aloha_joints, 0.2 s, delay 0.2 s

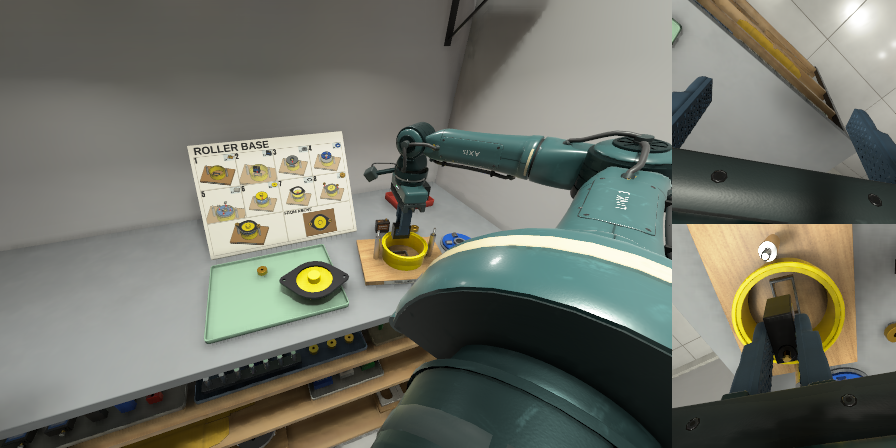R joints 58 99 -62 96 -85 86 -48, 326 -565 118, -1 0 -100, 73 -69 -1, 19. L joints 104 25 -70 89 -77 115 -111, 442 98 324, 0 0 -100, 0 100 0, 110. Torso joints 350. Base. Head -48 35. Camera 88 -66 496, 55 -61 -57, -74 -67 0
[1.811, 0.440, -1.229, 1.558, -1.337, 2.008, -1.933, 1.00, 1.005, 1.726, -1.085, 1.680, -1.492, 1.497, -0.842, 0.17, 0.350, 0.000, 0.000, 0.000, -0.835, 0.609]

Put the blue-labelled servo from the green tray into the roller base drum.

[1.811, 0.440, -1.229, 1.559, -1.337, 2.008, -1.933, 1.00, 0.938, 1.716, -1.168, 1.668, -1.507, 1.347, -0.849, 0.00, 0.350, 0.000, 0.000, 0.000, -0.835, 0.609]
